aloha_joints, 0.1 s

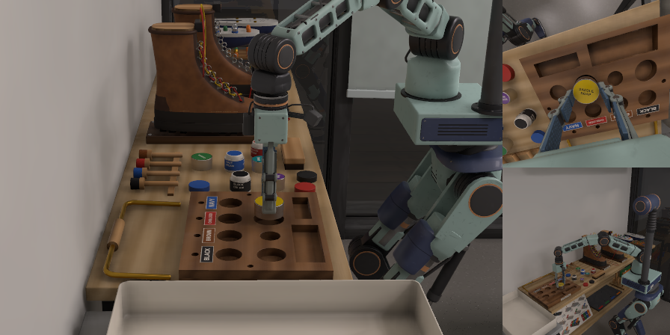R joints -54 58 -11 53 10 69 46, 458 506 78, 0 1 -100, 1 100 1, 56. Torso joints 330. Base. Camera 524 1905 687, -2 -93 -37, -100 2 1
[-0.951, 1.011, -0.187, 0.928, 0.171, 1.211, 0.797, 0.41, 0.330, 0.000, 0.000, 0.000]

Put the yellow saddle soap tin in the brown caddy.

[-0.951, 1.014, -0.187, 0.930, 0.171, 1.205, 0.797, 0.35, 0.330, 0.000, 0.000, 0.000]
